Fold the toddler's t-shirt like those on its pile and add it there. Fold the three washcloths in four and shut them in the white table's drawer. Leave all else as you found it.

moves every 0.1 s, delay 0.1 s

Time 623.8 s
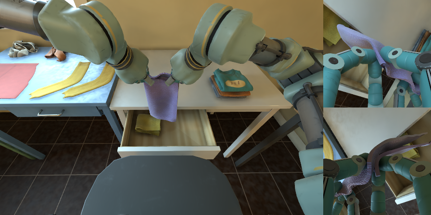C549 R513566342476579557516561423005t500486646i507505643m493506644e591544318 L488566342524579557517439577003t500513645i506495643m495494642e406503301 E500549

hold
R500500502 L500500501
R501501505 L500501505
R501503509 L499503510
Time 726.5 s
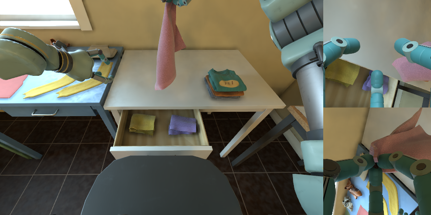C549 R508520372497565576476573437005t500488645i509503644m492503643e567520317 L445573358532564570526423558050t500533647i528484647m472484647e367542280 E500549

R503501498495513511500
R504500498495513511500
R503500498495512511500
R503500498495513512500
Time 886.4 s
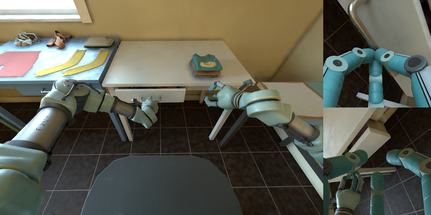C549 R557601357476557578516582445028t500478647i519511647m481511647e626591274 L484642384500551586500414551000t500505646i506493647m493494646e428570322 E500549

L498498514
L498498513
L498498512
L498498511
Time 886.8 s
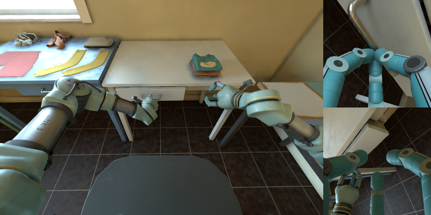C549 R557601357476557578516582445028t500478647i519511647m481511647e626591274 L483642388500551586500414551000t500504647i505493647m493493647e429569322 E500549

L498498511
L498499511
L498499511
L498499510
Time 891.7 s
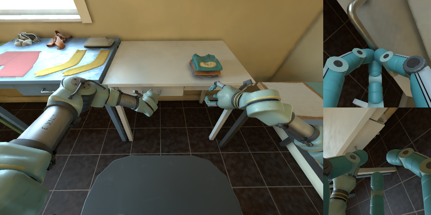C549 R557601357476557578516582445028t500478647i519511647m481511647e626591275 L483642399500551586500414551000t500504646i505492647m493493647e434569323 E500549

Rt500492500i507504500m493504500 L498498504
Rt500483500i515508500m485508500 L498498501
Rt500476500i521512500m479512500 L498497497
Rt500474500i524514500m476514500 L498497493
R499498498t500479500i519511500m481511500 L498496487t500493497i491510495
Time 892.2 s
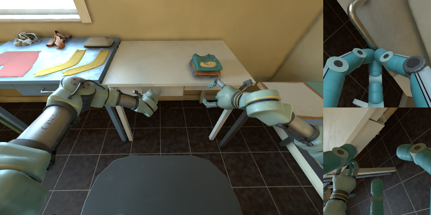C549 R557601357476558578516582445065t500458647i534520647m466520647e626591274 L483642398500551586501414551000t500504646i505493647m493494647e433569322 E500549

Rt500488500 L498496483i490509494m509506495
Rm494503499 L498496481t500492496i489509494m510507495
L499497481t500491495i488510492m511507494
L498497482t500490494i487510491m512508492
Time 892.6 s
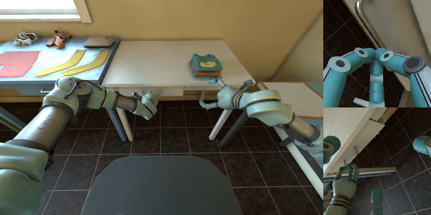C549 R557601356476557578516582445099t500443647i549529647m451528647e626591274 L483641393500550587500413550000t500505647i505495648m493495647e430569322 E500549

L498497482m512507492
L498496482t500489493i485511489m513508491
L498496482t500492496i489509493m510506494
L498495483t500506500i502501498m497499499
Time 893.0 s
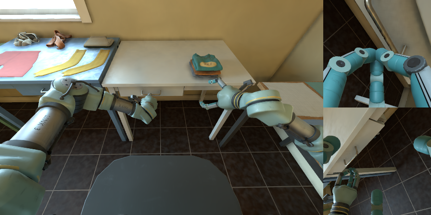C549 R557601356476557578516582445100t500442647i550529647m450529646e626591274 L482640387500550586500414550000t500505647i505495647m493496647e428569321 E500549

L497495484t500533503i527486502m474485503
L496494485t500550500i539479501m460476501
L494492485499500500500i541476500m461477500
L492490485t500525496
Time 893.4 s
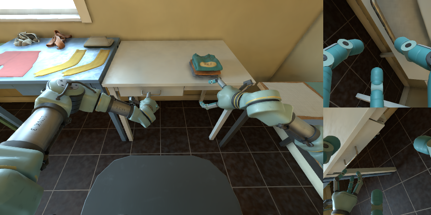C549 R557601356476557578516582445100t500442647i550529647m450529646e626591274 L482639382500550586500414550062t500543649i531482650m467480649e425569321 E500549

L490488485t500509498i514492497
L489487485499500500500i505498498
L488486486m499500499
L487485487499500500500
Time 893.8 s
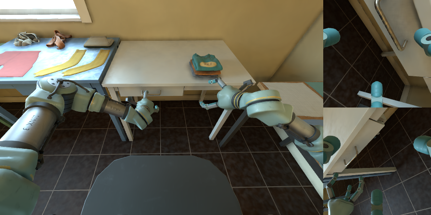C549 R557601356476557578516582445100t500442647i550529647m450529646e626591274 L478635377500552586500414552100t500558647i550471647m450471647e420567320 E500549

L486484487499500500500
L485483487499500500500
L485483487498500500500
L485483487e486485496
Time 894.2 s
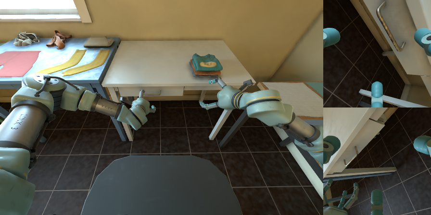C549 R557601356476557578516582445100t500442647i550529647m450529646e626591274 L474630373500553585500415553100t500558647i550471646m450471646e414564318 E500549

L485484488
L485484489499500500500
L485485490
L485485490499502500500
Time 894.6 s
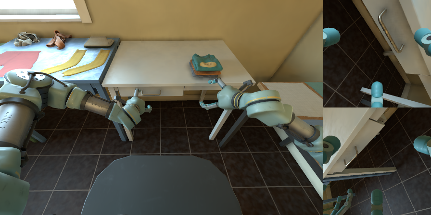C549 R553603353477557578516582445100t500442647i550529647m450529646e621593270 L465627366501554584501416554100t500558647i550471646m450471646e404561315 E500549

L485485491499503500500
L485485491499505500500
L485485492499505500500
L485486492500505500500
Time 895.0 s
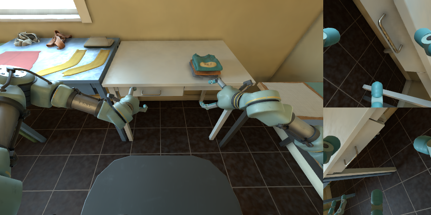C549 R553603353477557578516582445100t500442647i550529647m450529646e621593270 L460622364504555583503417555100t500558647i550471646m450471646e398556312 E500549

L484485492500505500500
L484485492500506500500
L484485493499506500500
L484486493499506500500e475489481
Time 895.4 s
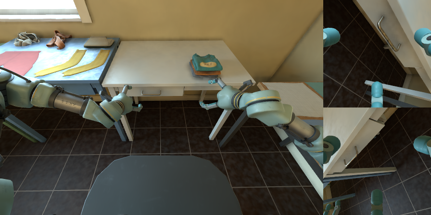C549 R553603353477557578516582445100t500442647i550529647m450529646e621593270 L455618361510555583507417555100t500558647i550471646m450471646e389551307 E500549

L484485494499505500500e474496479
L484485494500505500500
L484484494500505500500
L484485493500506500500
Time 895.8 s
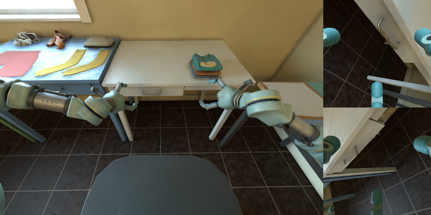C549 R557601356476557578516582445100t500442647i550529647m450529646e626591274 L454611362514556582510417555100t500558647i550471646m450471646e385547302 E500549

L483485493499506500500
L483485493499505500500e479494476
L484485494499505500500e479499475
L485486494500505500500e482498477
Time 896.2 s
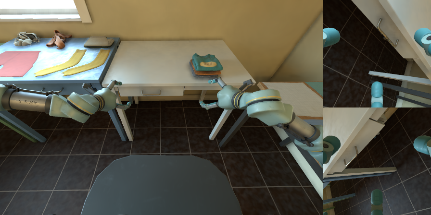C549 R557601356476557578517582445100t500442647i550529647m450529646e626591274 L448606360519557580513418555100t500558647i550471646m450471646e377543294 E500549

L487488495500505500500e484497479
L490489496
L493493496500502500500
L496495497
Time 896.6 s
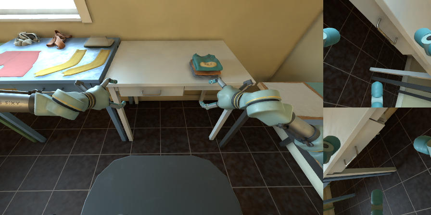C549 R557601356476557578517582445100t500442647i550529647m450529646e626591274 L444603358523557579516418555100t500558647i550471646m450471646e371543286 E500549

L498497498500501500500
hold
hold
hold
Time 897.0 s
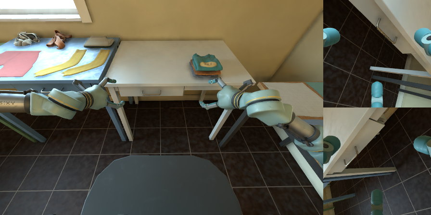C549 R557601356476557578517582445100t500442647i550529647m450529646e626591274 L444602358524557578517418555100t500558647i550471646m450471646e370542284 E500549

hold
hold
hold
R501499499
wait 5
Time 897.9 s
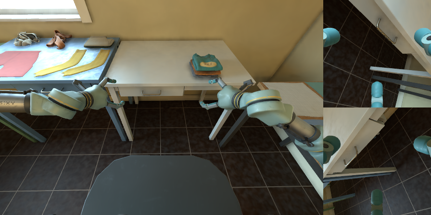C549 R557601356476557578517582445100t500442647i550529647m450529646e626591274 L444602358524557578517418555100t500558647i550471646m450471646e370542284 E500549

hold
R500498499
hold
hold
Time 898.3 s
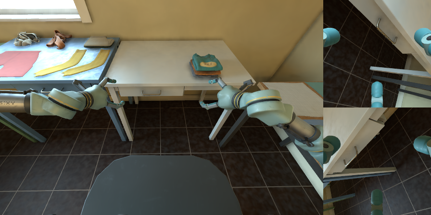C549 R557601356476558578517582445100t500442647i550529647m450529646e626591274 L444602358524557578517418555100t500558647i550471646m450471646e370542284 E500549

done
